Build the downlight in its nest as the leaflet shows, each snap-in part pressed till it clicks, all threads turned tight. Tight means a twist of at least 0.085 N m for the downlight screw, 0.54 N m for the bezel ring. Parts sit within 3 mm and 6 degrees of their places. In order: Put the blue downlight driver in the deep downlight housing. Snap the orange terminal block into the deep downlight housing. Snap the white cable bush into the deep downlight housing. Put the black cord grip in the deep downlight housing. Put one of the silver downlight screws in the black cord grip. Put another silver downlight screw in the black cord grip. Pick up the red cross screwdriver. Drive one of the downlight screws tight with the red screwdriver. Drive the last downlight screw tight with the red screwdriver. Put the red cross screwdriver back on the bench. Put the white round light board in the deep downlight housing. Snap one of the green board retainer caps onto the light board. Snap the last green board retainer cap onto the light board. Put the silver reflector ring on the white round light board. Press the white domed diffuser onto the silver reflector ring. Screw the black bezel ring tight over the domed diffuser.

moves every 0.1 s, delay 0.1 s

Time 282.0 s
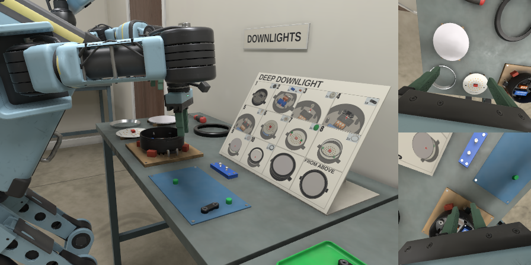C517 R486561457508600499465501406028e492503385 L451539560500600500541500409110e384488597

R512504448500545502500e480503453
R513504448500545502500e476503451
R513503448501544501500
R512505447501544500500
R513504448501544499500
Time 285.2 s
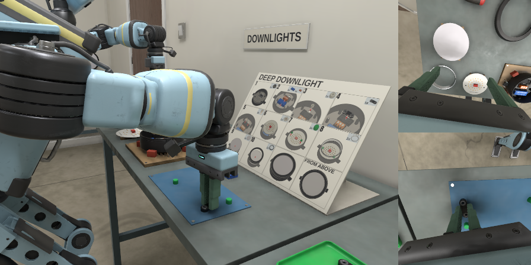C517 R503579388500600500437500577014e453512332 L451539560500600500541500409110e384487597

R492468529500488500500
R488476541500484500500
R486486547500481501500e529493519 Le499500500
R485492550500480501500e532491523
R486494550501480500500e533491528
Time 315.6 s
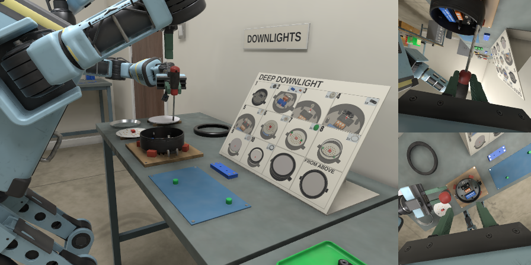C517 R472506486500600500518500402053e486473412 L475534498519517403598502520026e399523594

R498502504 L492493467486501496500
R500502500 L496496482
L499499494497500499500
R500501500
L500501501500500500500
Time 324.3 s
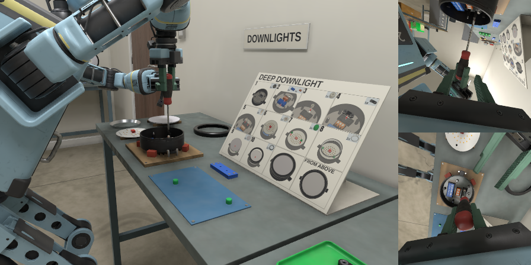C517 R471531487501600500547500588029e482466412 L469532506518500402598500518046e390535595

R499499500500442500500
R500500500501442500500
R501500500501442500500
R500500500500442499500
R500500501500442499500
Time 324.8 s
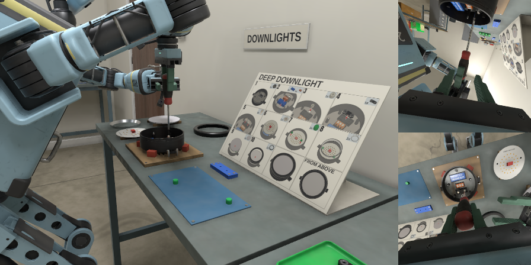C517 R472531486500600501444500583029e488477411 L469532506518500402598500518046e390535595

R500500501500443500500e503508501
R500500500500445500500
R500500500501446500500e502506501
R500500500501445500500
R500500500500443500500
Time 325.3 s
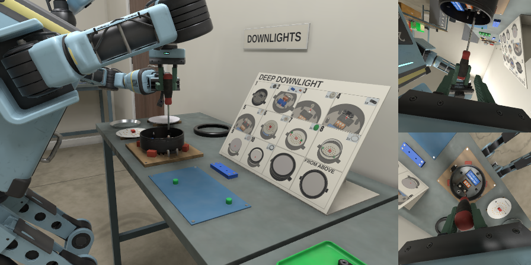C517 R472531487500600501400500492029e490483412 L469532506518500402598500518046e390535595

R500500500500442500500
R500500501500442500500
R499500501500442499500e502509505
R499500500501442499500
R499500500500442500500
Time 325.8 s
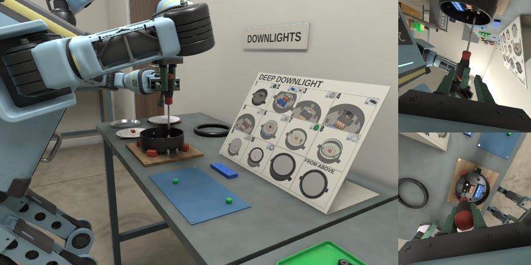C517 R471531487499600500460500408029e492489414 L469532506518500402598500518046e390535595

R500500500500442500500
R500500500500442500500
R499500500500444500500e501507503
R499502500500462500500
R500505500500485500500e500498498
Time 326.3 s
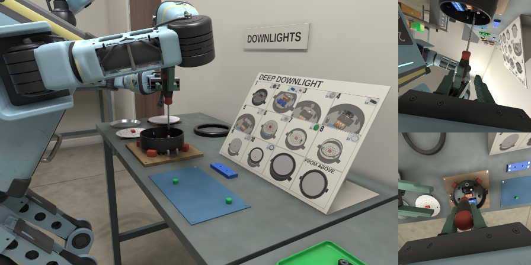C517 R471531487499600499559500419029e493495416 L469532506518500402598500518046e390535595

R500507500500497500500e499494498
R500507500e499494498
R500505500e500498497
R500503500e500499499
hold
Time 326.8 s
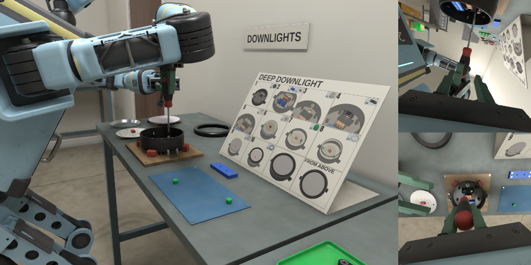C517 R471534487499600499564500423029e493493415 L469532506518500402598500518046e390535595

R500503500500500500500
R500503500500502500500
R501503500500520500500
R501503500500543500500
R501503500500555500500e498490496
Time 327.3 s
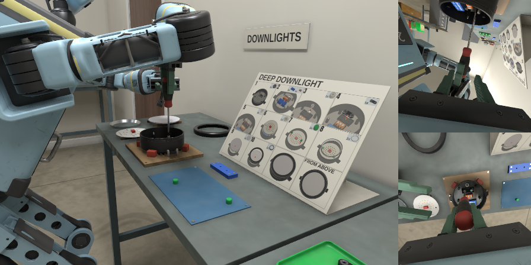C517 R471534487499600499548500412029e493493415 L469532506518500402598500518046e390535595

R501503500500558500500
R501503500500559500500
R501503500500559500500e497489498
R501503500499559500500
R501503499499559500500
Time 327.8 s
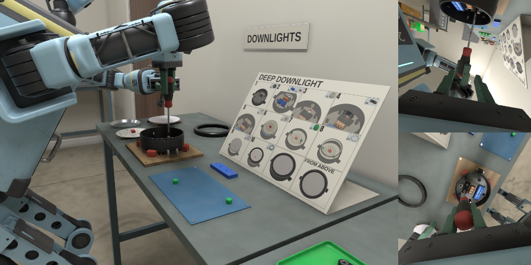C517 R471534487499600500445500416029e492487413 L469532506518500402598500518046e390535595

R501503499500559500500e496487497
R501503499500559500500
R500503499499559500500
R500503500499559500500e494485500
R500503499499559500500
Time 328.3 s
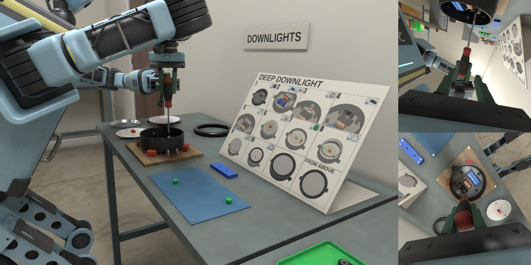C517 R471534487500600502400500510029e490481411 L469532506518500402598500518046e390535595

R500503499499559500500
R500503499499559500500e493485501
R500503500499559501500
R500503500499559500500e491483502
R499503500499558500500
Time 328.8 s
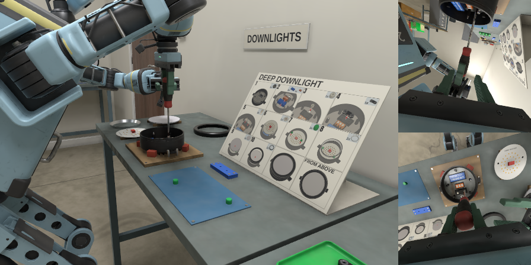C517 R471534487501600501463499593029e486473411 L469532506518500402598500518046e390535595

R500503500499558500500
R500503500499559500500e489482504
R500503500500559500500
R500502500500557500500
R500498500500539500500
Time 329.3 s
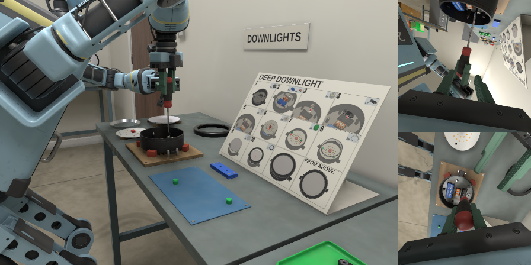C517 R471534487501600500564499576029e480463412 L469532506518500402598500518046e390535595

R500492500e500500499
R500490500500486500500e508511497
R500495500500462500500e517525497
R501499500500450500500e517527498
R501501500500447500500
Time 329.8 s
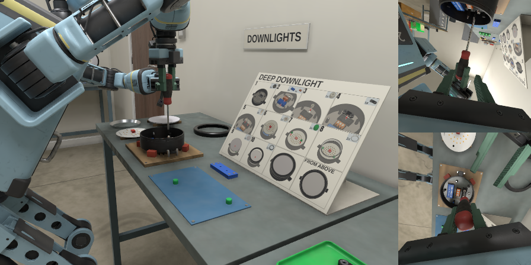C517 R471531487501600500554500584029e482466412 L469532506518500402598500518046e390535595

R500500500500447500500
R500500500500446500500
R500500500501446499500
R500500500501447500500
R500500500500447500500e505512501
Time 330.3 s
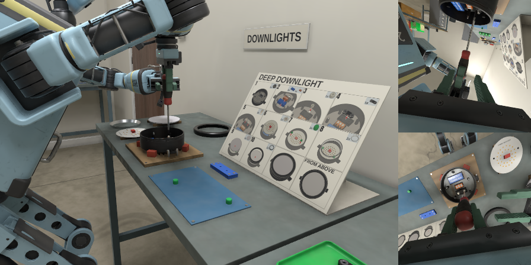C517 R471531487501600501457499590029e488477411 L469532506518500402598500518046e390535595

R500500500500447499500
R500500500500447499500e503508501
R500500500500448500500e502505500
R500499501500448500500
R500500501500447500500
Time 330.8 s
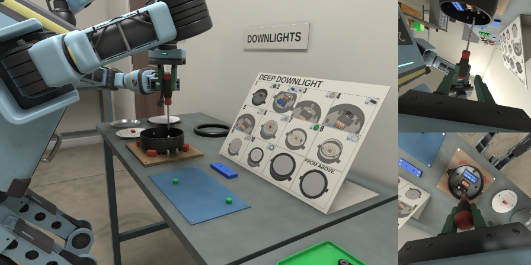C517 R471531487500600501401500514029e490482412 L469532506518500402598500518046e390535595

R500501500500447500500
R500500500501448500500e503510501
R500502500500462500500
R500504500500484500500
R500507500500497500500
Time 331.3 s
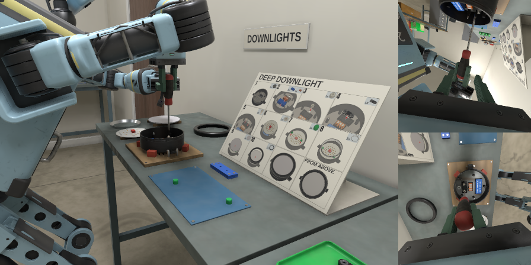C517 R471532487499600500423499436029e492488413 L469532506518500402598500518046e390535595

R500507500
R500505500500516500500
R500503500500538500500
R500503500500550500500e497489497
R500503499500554501500
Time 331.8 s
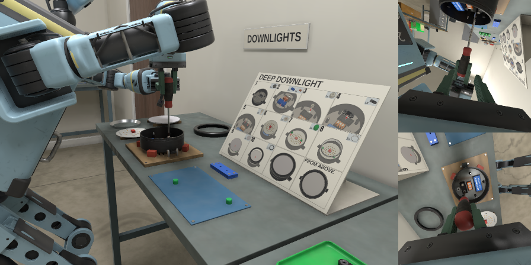C517 R471534487500600501406500467029e492488412 L469532506518500402598500518046e390535595

R500503499500554501500
R500503500499553501500
R500503500499552501500
R499503499499553500500
R499503499500554500500
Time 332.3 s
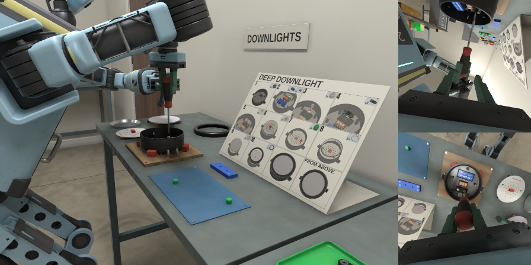C517 R472534487500600501420500560029e490482411 L469532506518500402598500518046e390535595

R500503499500555500500
R500503500499555501500
R500503500499554501500e494486502
R499503500499554500500
R499503500499555500500
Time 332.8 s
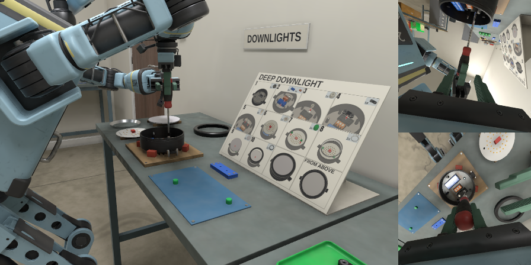C517 R471534487501600500508499600029e488476411 L469532506518500402598500518046e390535595

R500503500500554500500
R500503499500554501500e492486501
R500503500500541501500
R500503500499520500500
hold
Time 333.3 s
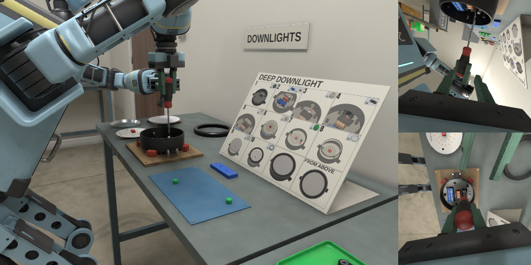C517 R471534487501600500579499561029e484469412 L469532506518500402598500518046e390535595

hold
hold
R500502499500498501500
R500500499500493500500
R500494499500494500500
R500488500500496500500
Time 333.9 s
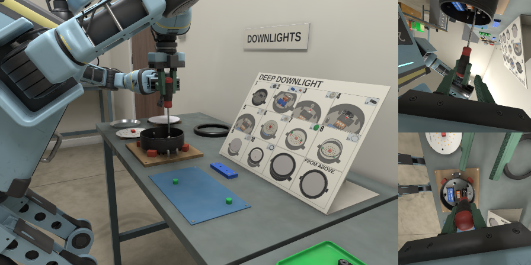C517 R471534487501600500577499564029e484469412 L469532506518500402598500518046e390535595

R500490500500490500500
R500496499500480500500
R502500498500466500500
R502499497500454500500
R502499497500447500500
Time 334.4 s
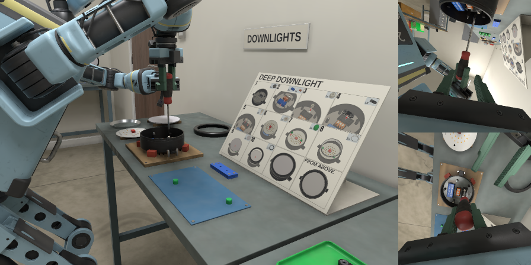C517 R471531486501600500553499585029e485471411 L469532506518500402598500518046e390535595

R501499497500445500500e506512497
R501500497500445500500
R502499497500444499500
R502500497500444499500
R501500497500444500500
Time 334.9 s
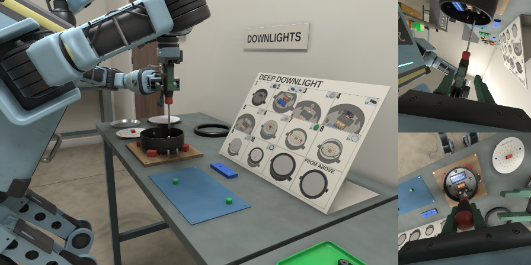C517 R472530484501600500455500589029e489478409 L469532506518500402598500518046e390535595

R501499497500444500500e505513497
R502499497500445500500
R502499497500445500500
R502499496500444500500e503510499
R502500496500444500500e503510498
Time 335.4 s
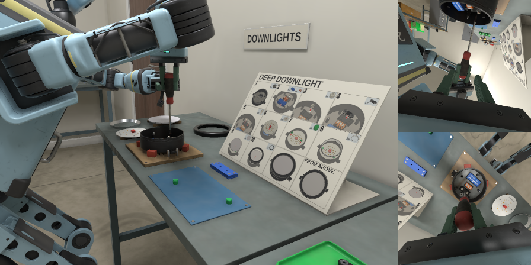C517 R473530483500600500400500506029e491486408 L469532506518500402598500518046e390535595

R501500497501444500500e503511499
R501499497501444500500
R502499497500444499500
R502499497500446499500
R501499497500449500500e500500498
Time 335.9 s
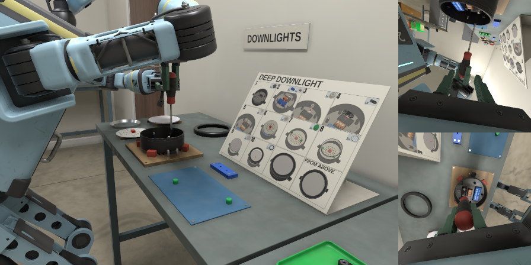C517 R474530481500600500445500416029e493492408 L469532506518500402598500518046e390535595

R501500497500460500500e498491496
R501500498500472500500
R501500499500485500500
R500501500
R500501501
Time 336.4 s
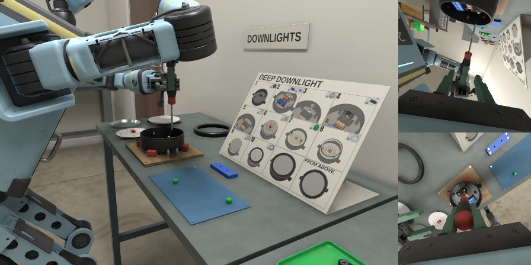C517 R475530480499600500507500400029e493492407 L469532506518500402598500518046e390535595

hold
R500500500
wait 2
R500503501
R499505502
R499506502
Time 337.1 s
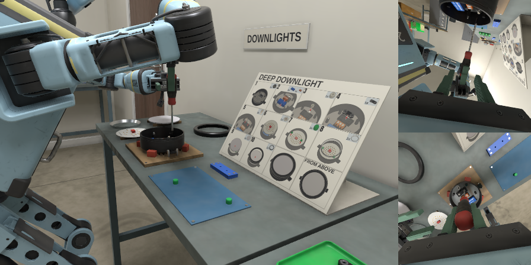C517 R475531480499600500507500400029e493492407 L469532506518500402598500518046e390535595

R500506501500500499500
R500506500
R500505500500504500500
R500503500500524500500
R500503500500544501500e498491497
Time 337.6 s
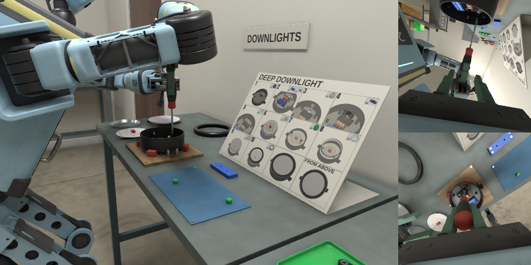C517 R475533480500600500505500400029e493494407 L469532506518500402598500518046e390535595

R501503500500554501500
R501503500499557501500
R500503500499557501500
R500503499499556500500e497489497
R500503499500556500500
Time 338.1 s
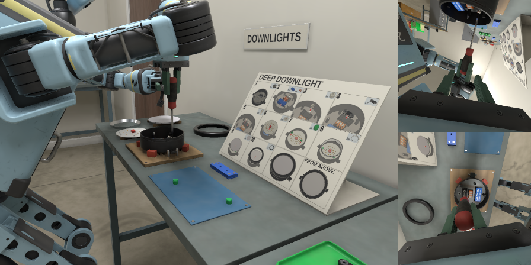C517 R475533481500600500422500438029e492489406 L469532506518500402598500518046e390535595

R501503499500557501500
R501503499499557501500
R500503499499557501500e496488499
R500503499499557500500
R500503499499557500500
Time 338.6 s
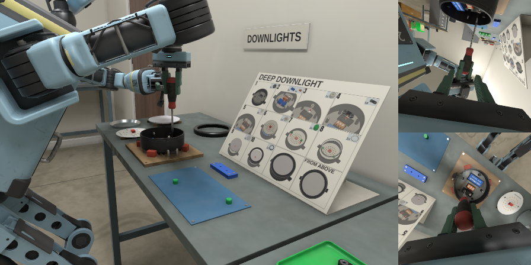C517 R475533480500600501407499537029e491483405 L469532506518500402598500518046e390535595

R500503499499556501500e495487499
R500503499499556501500
R499503499499557500500
R499503499499557500500e493485500
R499503499499557500500
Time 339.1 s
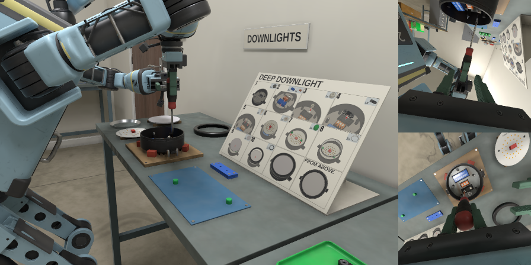C517 R475534480500600501486499599029e488476404 L469532506518500402598500518046e390535595

R499503499500557500500
R499503499500556501500
R500502500499552501500e492485502
R500497500499534501500
R500491500499509500500
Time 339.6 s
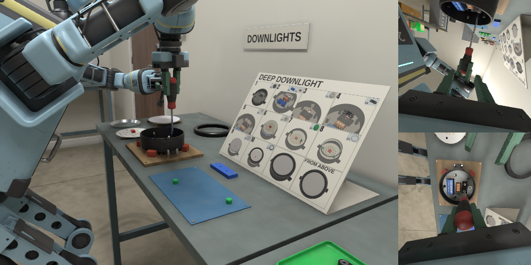C517 R475534480500600501578499563029e484468404 L469532506518500402598500518046e390535595

R500491500500478500500
R500496500501454500500
R501500500500444500500
R501500500500443499500e507513499
R501500501500443499500
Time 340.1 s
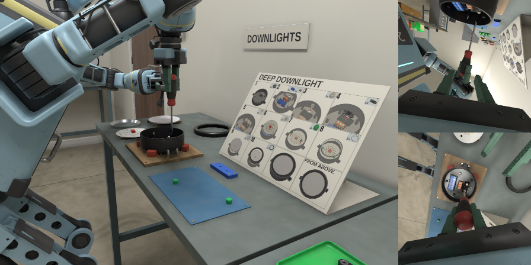C517 R475531480500600500542500591029e485471404 L469532506518500402598500518046e390535595

R500500501500442500500
R500500500500442500500
R500500500501442500500e506514499
R500500501500442500500
R500500501500442500500
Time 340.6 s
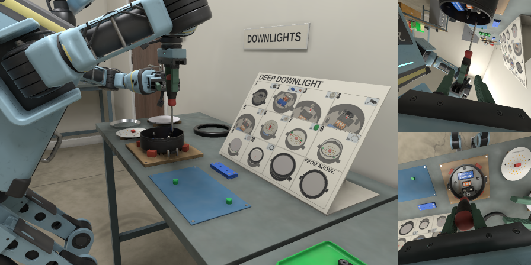C517 R475531480500600500439500579029e489479404 L469532506518500402598500518046e390535595

R499500501500442500500e504511502
R499500500500442500500
R499500500500442500500
R500500501501442500500
R500500501501442500500e503510502
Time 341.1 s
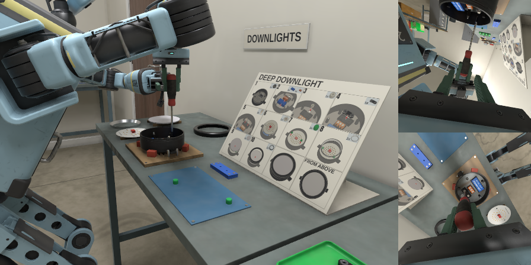C517 R475531480500600500402500483029e492486406 L469532506518500402598500518046e390535595

R499500500500442500500
R499500500500442500500
R499500500500443500500
R500499499500443499500e502508501
R499500499500442499500
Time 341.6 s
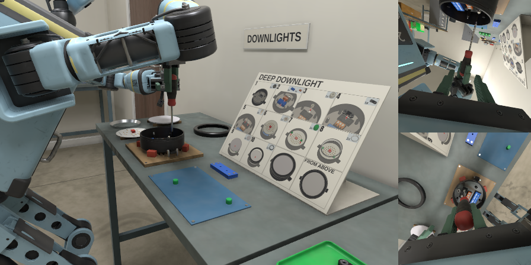C517 R475531480499600499469499405029e493492408 L469532506518500402598500518046e390535595

R499500499500442500500
R500501500500446500500
R500502500500466500500e500501500
R500505500500487500500
R500507500e499494497
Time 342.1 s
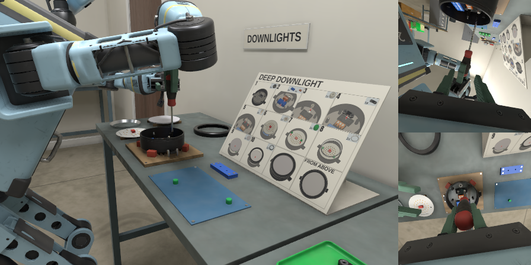C517 R475532480500600499559499419029e494496409 L469532506518500402598500518046e390535595

R500508500e499494497
R500504500
hold
hold
R500503500500525501500
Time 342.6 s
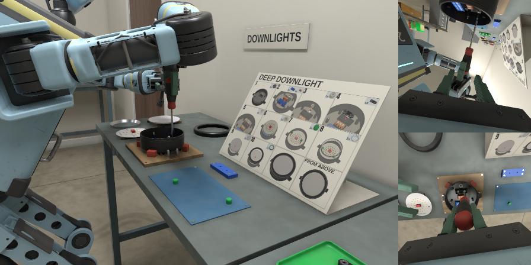C517 R475534480501600499561499420029e494494408 L469532506518500402598500518046e390535595

R500503500500549501500
R500503500500558501500e498491497
R500503500500558501500
R500503500499559501500
R501503500499559501500e497489498
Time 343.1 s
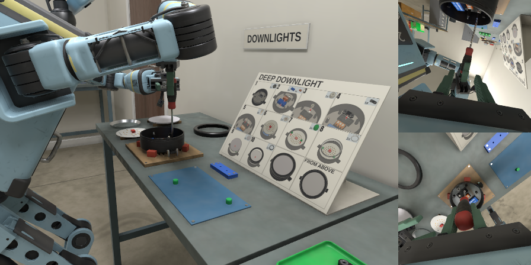C517 R475534480500600500487500401029e493491407 L469532506518500402598500518046e390535595

R501503500499559501500
R500503500500559500500
R500503500499559500500e496487499
R501503500500559501500
R501503499500559500500
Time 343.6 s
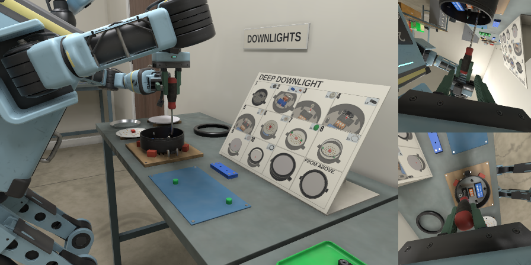C517 R475534480500600500406500466029e491485405 L469532506518500402598500518046e390535595

R500503499499559500500
R500503499499559500500e495487499
R500503499499559500500
R500503499500559500500e494486499
R500503499500559501500
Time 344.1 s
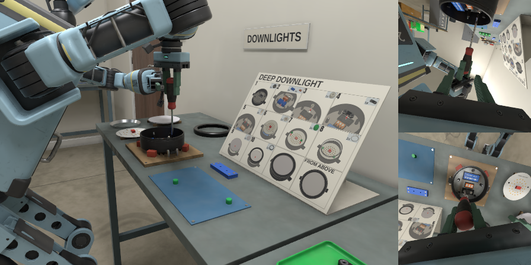C517 R475534480500600501426500567029e489478404 L469532506518500402598500518046e390535595

R500503499499559501500e493485501
R500503500499558500500
R499503499499559500500
R500503499500559500500e491484502
R500503499500559501500
